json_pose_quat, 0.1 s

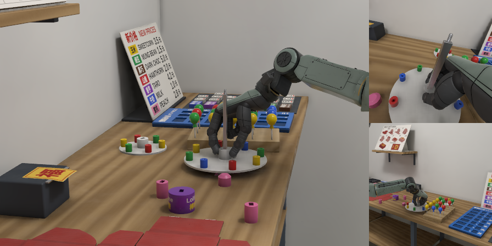R 466 -102 893, 12 35 -93, 96 -30 1, 24, tips 21 35 148, 30 78 149, 8 78 149, -14 52 68. Base. Camera 135 1330 1324, 28 -93 -24, -96 -29 -2
{"arm": {"position": [0.466, -0.102, 0.893], "rotation": [0.109, -0.790, -0.583, -0.154], "gripper": 0.024, "thumb": [0.021, 0.035, 0.148], "index": [0.030, 0.078, 0.149], "middle": [0.008, 0.078, 0.149], "ring": [-0.014, 0.052, 0.068]}, "base": [0.000, 0.000, 0.000]}

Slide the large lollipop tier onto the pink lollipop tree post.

{"arm": {"position": [0.465, -0.103, 0.893], "rotation": [0.108, -0.790, -0.583, -0.154], "gripper": 0.008, "thumb": [0.022, 0.057, 0.141], "index": [0.029, 0.068, 0.147], "middle": [0.008, 0.066, 0.144]}}
